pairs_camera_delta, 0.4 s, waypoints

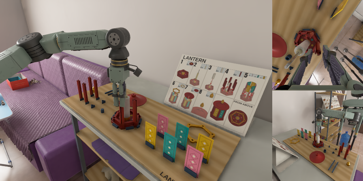R -62 38 673, 0 91 42, -27 41 -87, 32. Base. Camera 480, 0 -90 -43

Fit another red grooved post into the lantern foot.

position x=-22 y=-56 z=+10 rotation rx=+0.0 ry=-0.4 rz=-0.1 grip=+8
